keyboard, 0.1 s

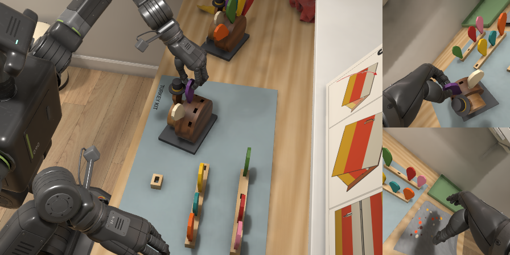R -110 781 325, 0 100 0, 98 0 -19, 96, tips 15 -12 123, 21 106 124, 4 106 125, -13 107 122, -28 104 102. L -2 848 837, 3 100 1, -87 2 49, 11, tips 15 -35 125, 20 -61 125, 4 -61 126, -10 -40 66, -21 -39 60. Base. Camera 1073, 0 78 62, 100 0 0

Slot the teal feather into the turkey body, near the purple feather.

L> r7 s1 z17 thumb 0 5 0 index 1 -4 0 middle 1 -5 0
